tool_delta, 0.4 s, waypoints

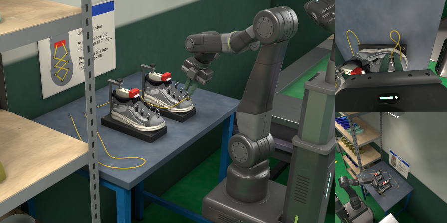R 103 759 1762, -28 94 20, 77 34 -54, 14. Base. Camera 859, 1 44 90, 100 -3 0

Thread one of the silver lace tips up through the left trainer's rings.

R499500495500499500505 B500500500
